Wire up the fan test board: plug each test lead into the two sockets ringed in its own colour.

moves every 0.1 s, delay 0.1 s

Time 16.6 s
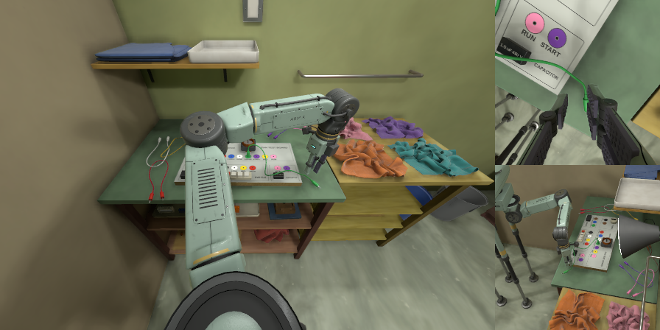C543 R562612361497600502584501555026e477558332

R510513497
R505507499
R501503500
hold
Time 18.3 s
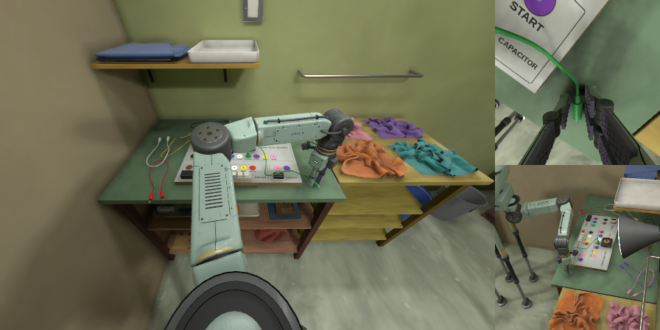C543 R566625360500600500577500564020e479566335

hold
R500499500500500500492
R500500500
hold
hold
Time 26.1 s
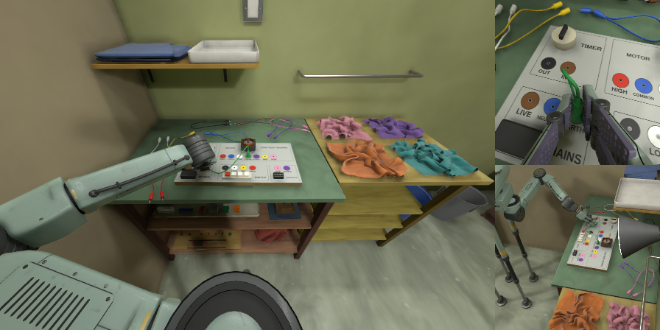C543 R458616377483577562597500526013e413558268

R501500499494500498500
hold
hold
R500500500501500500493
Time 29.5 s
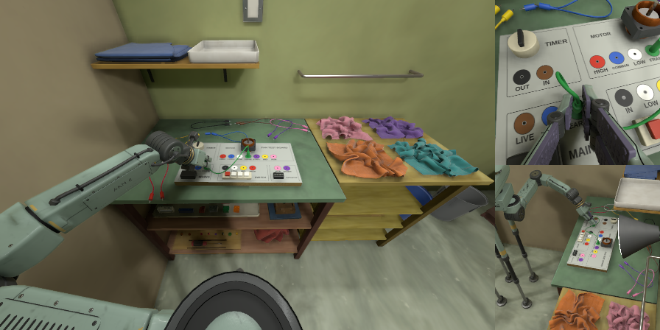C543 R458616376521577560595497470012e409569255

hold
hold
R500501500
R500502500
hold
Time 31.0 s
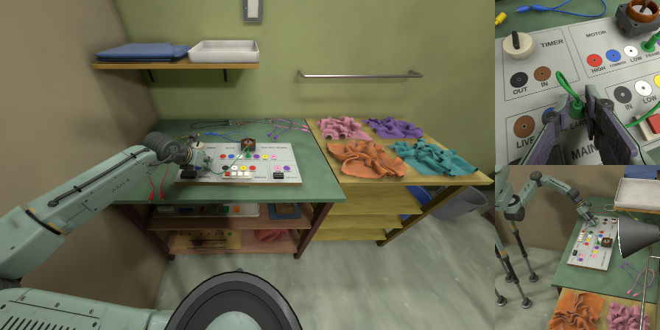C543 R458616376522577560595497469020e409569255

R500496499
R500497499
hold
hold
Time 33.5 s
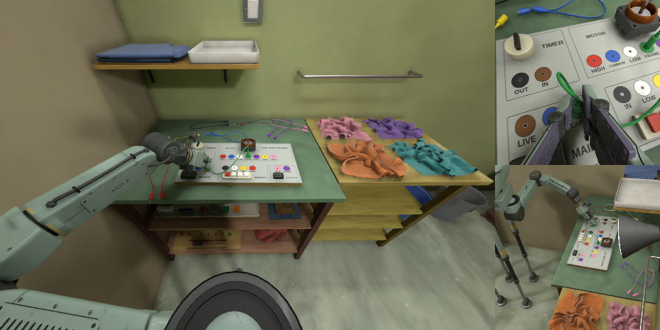C543 R458617375522576561595498468012e409569255

R500513500
R500515500
R500518500
R500520500
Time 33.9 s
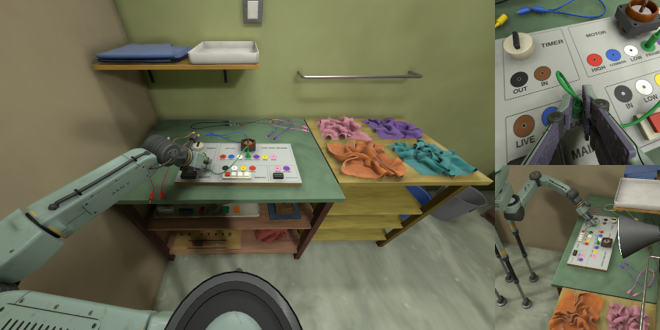C543 R458618376522575562595499468012e408570255

R500521500
R500523500
R500502501498500500500
R500502501498500501500
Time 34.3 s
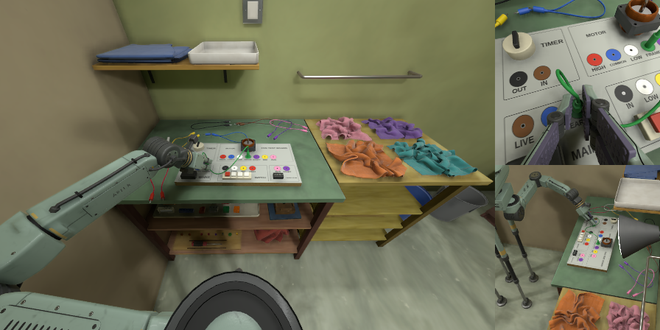C543 R457618376523575563595498468012e408571255

hold
hold
hold
hold
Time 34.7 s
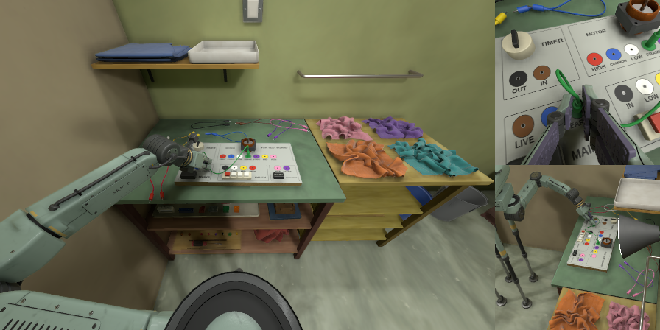C543 R458618375522576561595498468012e409570255

R500501500499499501514
R500500500
R500500500499500500500
R500498499
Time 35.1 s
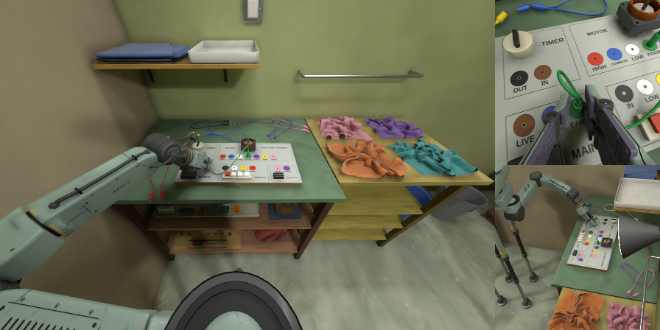C543 R458618375521577561595498469023e409569255

R499494496
R497489491e500492489
R495480485501500500500
R492472479
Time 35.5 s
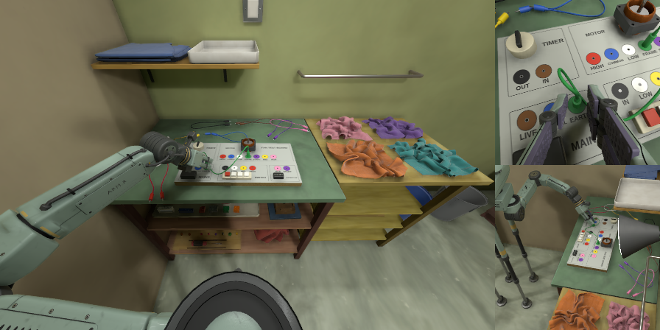C543 R457615373522577560595498469026e409569253

R489465473500498500500e503486469
R484460469499494500500e506479464
R476460467494487502500e510468468
R469465468489480503500e511467479
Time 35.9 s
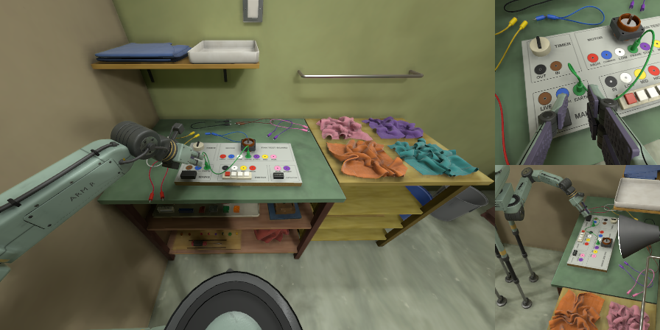C543 R451599361518577561597498474026e410562241

R465480474483475502500e506479499
R463496480480472501500e502488515
R462512485477471499500e498498526
R463525487476472497500
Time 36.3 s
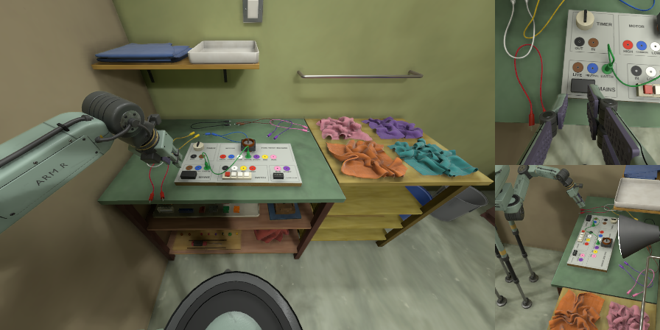C543 R435594350495592540599499515026e413553240

R466535490476476495500
R468540492477480494500
R476538495480486493500
R483534497485491494500e499509525
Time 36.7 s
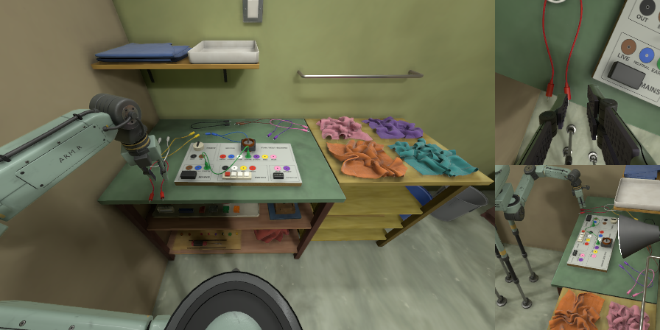C543 R423609346497600507590499543026e412555253

R491525499491496497500
R495518500496498499500
R499509500499500500500
hold
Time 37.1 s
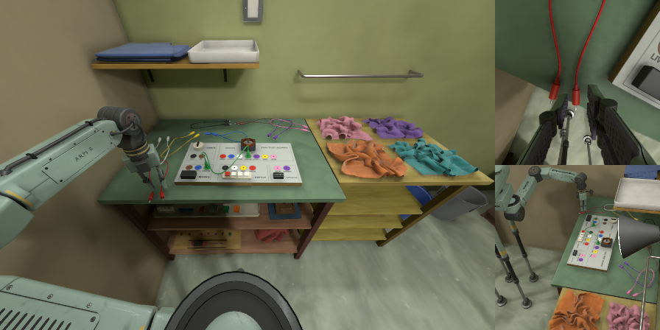C543 R420617346501600498589500546026e411558257

R500500500
hold
R500500500500500500494
R500502500
R499505501
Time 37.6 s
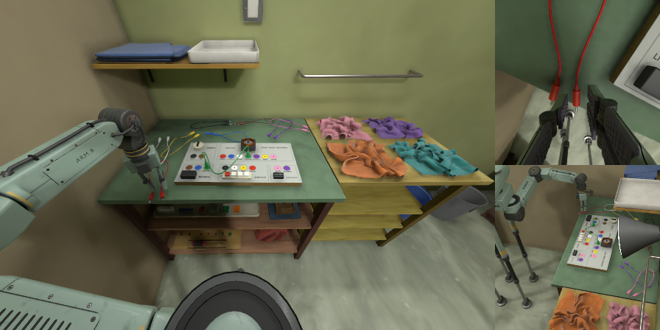C543 R420617346500600499589500546025e411558257

R499506501501500500500
R499506501
R500506500
R500506500
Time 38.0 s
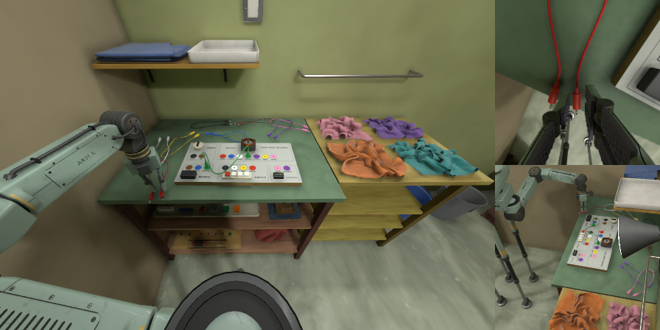C543 R420619346500600499589500546020e411559257

R500506500
R499506500
R499506500e500499500
R500506500501500500500
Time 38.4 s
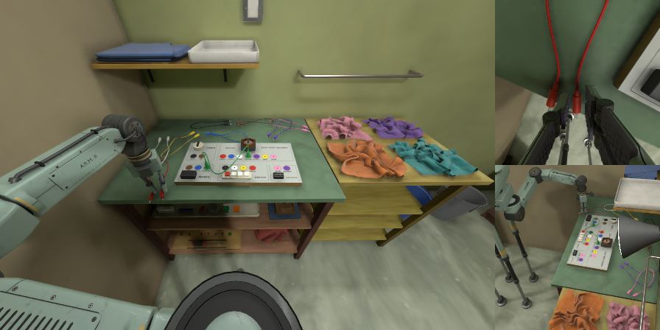C543 R419622346500600499589500546020e411560257

R500506500
R500506500
R500506500
R500506500
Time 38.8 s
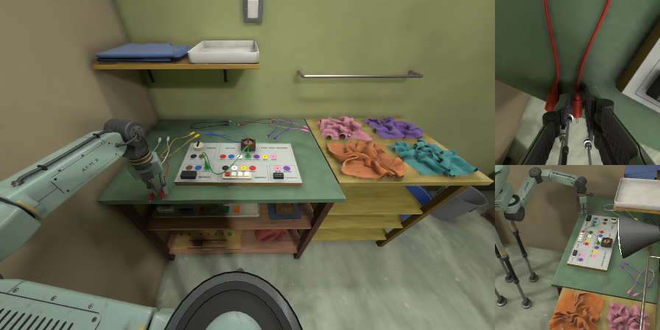C543 R419624346500600500589500546020e410561256

hold
hold
hold
R500500500500500500492
hold
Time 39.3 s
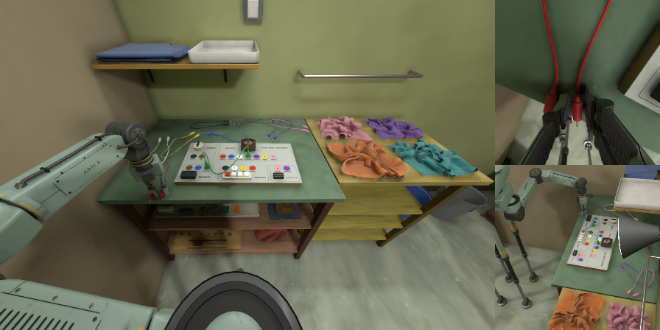C543 R419626346500600500589500546020e410562256

hold
hold
R500500500500500500497
hold
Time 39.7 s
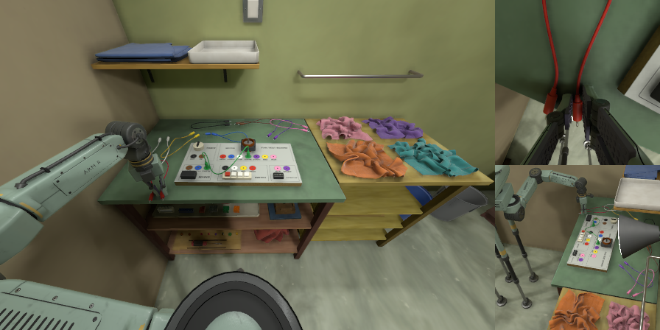C543 R419626346500600500589500546013e410562256

R500496500
R500488500500500500496
R502479502500500501509
R505470506e505483505
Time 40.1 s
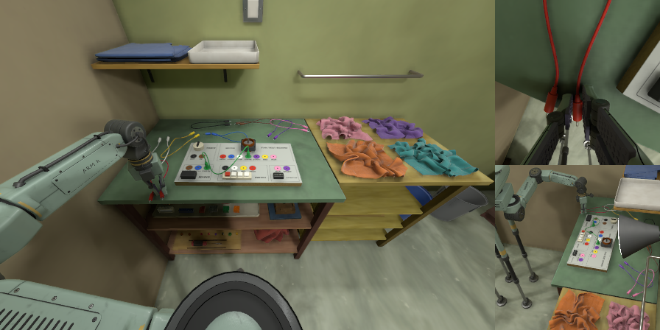C543 R419623346500600500589500546012e411560256

R511462513503501501500e507479509
R519458522507503503500e508479511
R526458530511504505500e507484514
R533459537515505507500e504496518
